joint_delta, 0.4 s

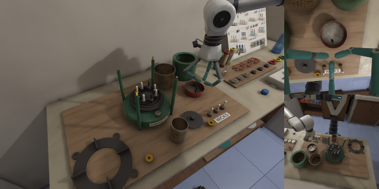R joints 110 48 -111 104 -83 83 -3, 491 -188 899, -2 -7 -100, -54 -84 7, 17, tips 0 -14 167, 13 8 168, -13 8 167. Torso joints 304. Camera 182 271 1322, 65 -32 -69, -48 -88 -5

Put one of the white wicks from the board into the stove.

R495536497679462455532501i500500500m500500500 T499
